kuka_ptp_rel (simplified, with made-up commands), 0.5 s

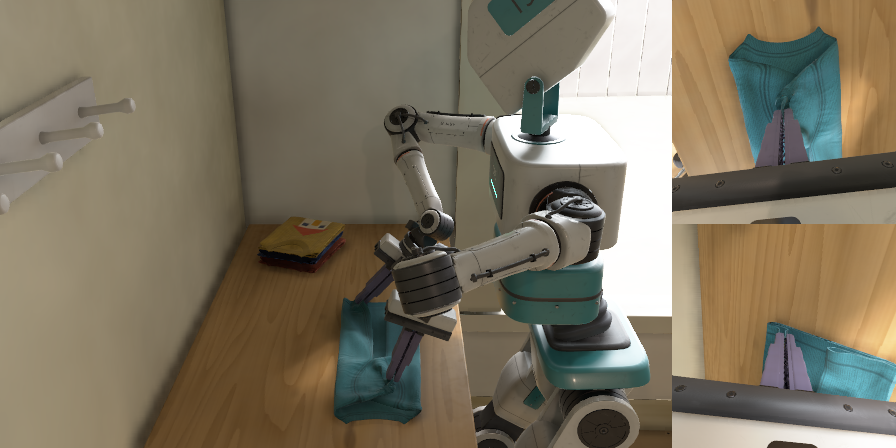R joints 92 32 -132 134 -159 80 34, 424 -146 24, 66 -1 -75, -75 0 -66, 3. L joints 94 41 -121 141 -132 76 18, 345 157 33, 36 1 -93, 93 0 36, 3. Torso joints 334. Base. Camera 329 1361 887, 9 -91 -40, -100 -8 -4

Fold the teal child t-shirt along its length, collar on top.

R: GRIP(19.6)
L: GRIP(28.3)
